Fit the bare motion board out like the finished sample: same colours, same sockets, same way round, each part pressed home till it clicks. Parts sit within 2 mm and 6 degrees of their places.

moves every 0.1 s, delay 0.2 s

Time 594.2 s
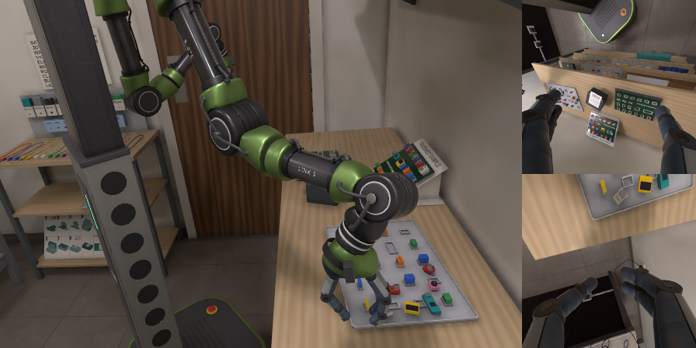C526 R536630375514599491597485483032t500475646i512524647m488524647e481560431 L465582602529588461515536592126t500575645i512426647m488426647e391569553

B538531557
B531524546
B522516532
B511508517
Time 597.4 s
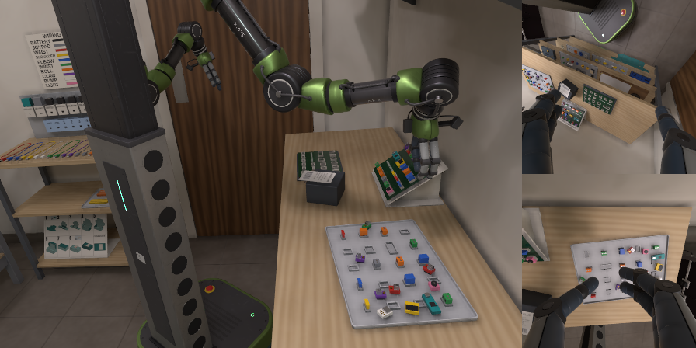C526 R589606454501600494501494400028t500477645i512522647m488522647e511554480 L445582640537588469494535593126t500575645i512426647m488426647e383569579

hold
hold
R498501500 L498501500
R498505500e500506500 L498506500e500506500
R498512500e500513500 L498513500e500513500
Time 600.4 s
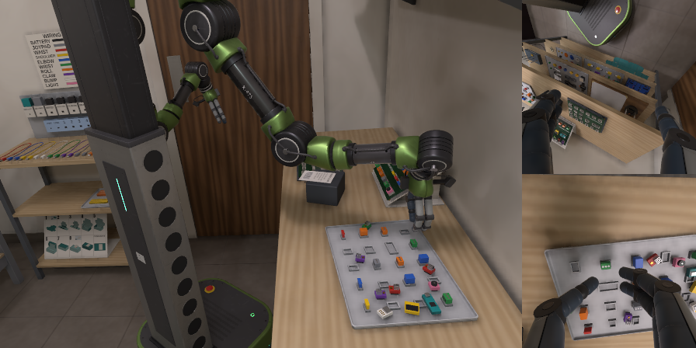C526 R589645455500600495501495400028t500477645i512522647m488522647e513591480 L444620640537588469494535593126t500575645i512426647m488426647e383608579

R499507501
hold
hold
hold
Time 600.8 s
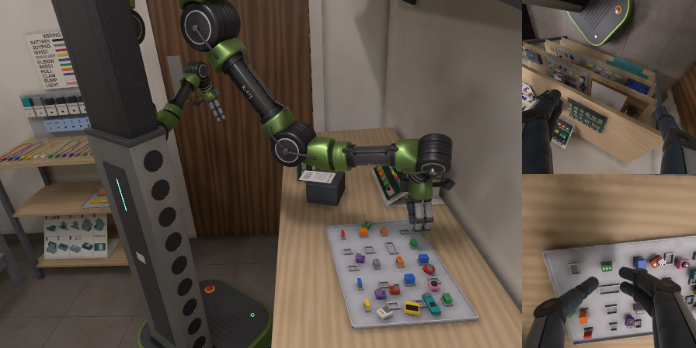C526 R589647455500600495501495400028t500477645i512522647m488522647e513592480 L444620640537588469494535593126t500575645i512426647m488426647e383608579

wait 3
R498509501501499500500
R498519501
R498524500
R499521500
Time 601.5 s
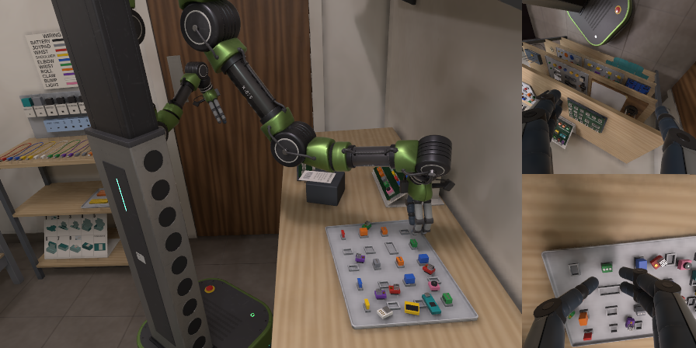C526 R589648455500600495501495400028t500477645i512522647m488522647e513592480 L444620640537588469494535593126t500575645i512426647m488426647e383608579

R499518500
R499517500
R498513500
R499508500
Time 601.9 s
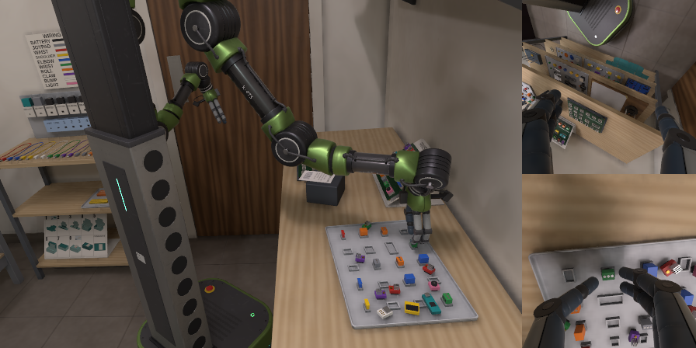C526 R589656455500600496502496400028t500477645i512522647m488522647e513591480 L444620640537588469494535593126t500575645i512426647m488426647e383608579

R499503500
R499501500
hold
hold
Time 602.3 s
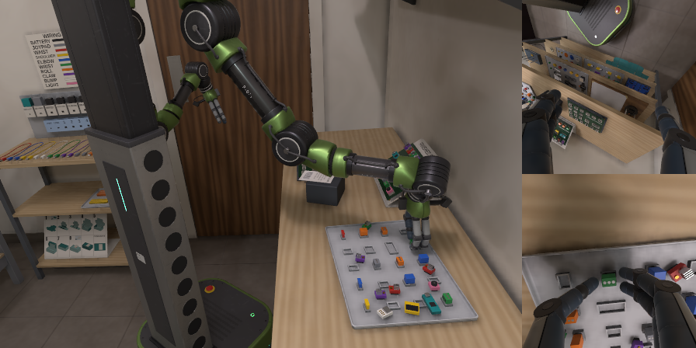C526 R589660455500600496502496400028t500477645i512522647m488522647e514591479 L444620640537588469494535593126t500575645i512426647m488426647e383608579

Rt500504500i500495500m500495500
hold
Rt500504500i500495500m500495500
Rt500504500i500495500m500495500
Rt500504500i500496500m500496500
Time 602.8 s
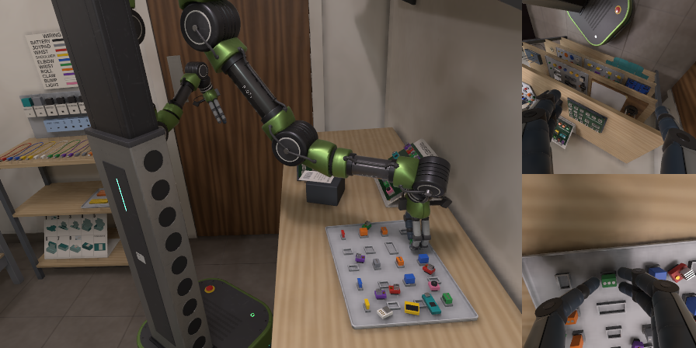C526 R589660455500600496502496400023t500479645i512519647m488519647e514591479 L444620640537588469494535593126t500575645i512426647m488426647e383608579

Rt500501500i500499500m500499500
Rt500504498i500496498m500496498
Rt500508497i500493497m500493497
Rt500510496i500492497m500492497
hold
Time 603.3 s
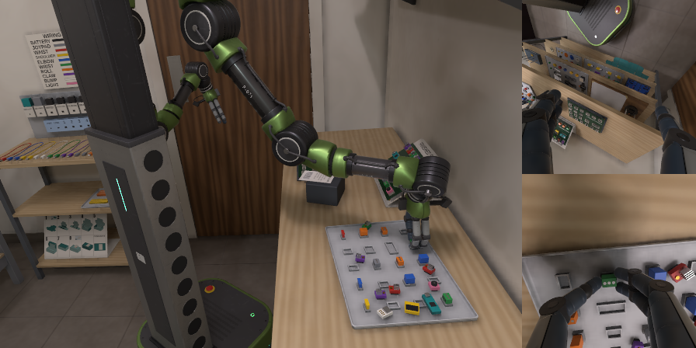C526 R589660455500600496502496400016t500482645i512516647m488516647e514591479 L444620640537588469494535593126t500575645i512426647m488426647e383608579

hold
Rt500509497m500492498
R499496500
R498483500499501499500m500492497
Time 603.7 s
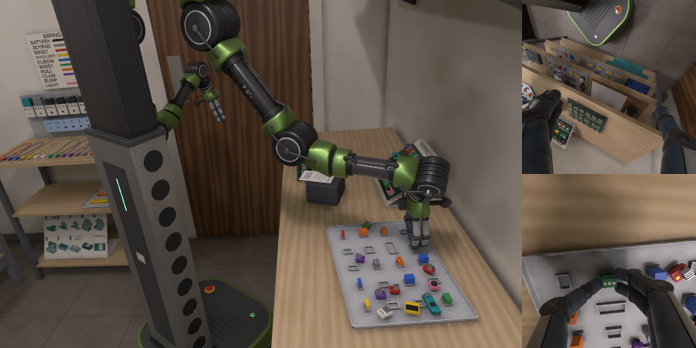C526 R589660455500600496502496400013t500484644i512514646m488515646e514591479 L444620640537588469494535593126t500575645i512426647m488426647e383608579

R497470501499502498500
R495468506498503497500
R491477513498503496500
R485488527499503497500
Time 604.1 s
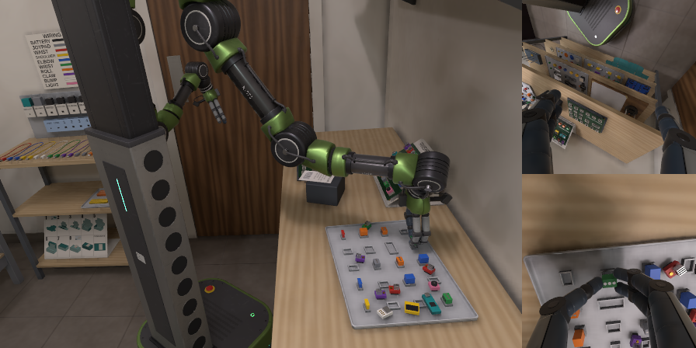C526 R589656455501600495501495400013t500484644i512514646m488514646e512592480 L444620640537588469494535593126t500575645i512426647m488426647e383608579

R478495540500502498500
R472498554
R467499564501500501500
R464497569502500502500
